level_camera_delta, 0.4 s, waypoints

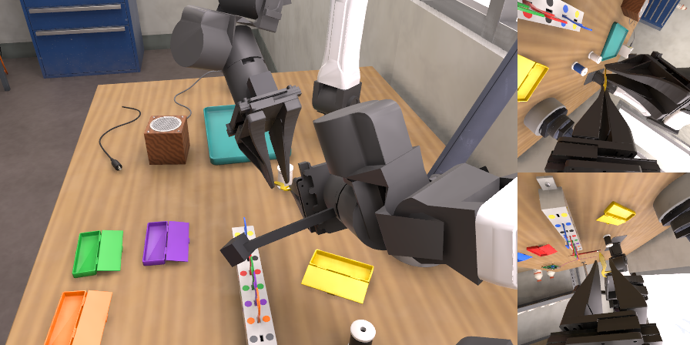R 21 358 495, 35 65 -68, 92 -10 38, 19. L 42 340 447, -10 44 89, -25 -88 41, 1. Camera 1285, -1 58 82, 100 1 0

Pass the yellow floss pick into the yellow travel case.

R501504498500500500481 L500500500500500500499
